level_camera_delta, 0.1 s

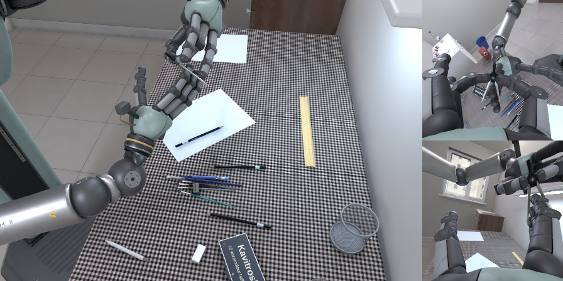R -102 423 556, 32 -45 83, 85 -26 -46, 126, tips 0 -75 145, 23 72 147, 0 74 147, -23 74 146. L -76 361 512, -49 46 -74, -57 47 67, 7, tips 0 14 128, 23 -78 145, 0 -11 130, -23 -79 145. Camera 758, -1 76 66, 100 1 0

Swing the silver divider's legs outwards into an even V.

R495490497509490513500i500502499m500500500r500499500 L500500500500500500493t500492497i500501500m500515491r500501500
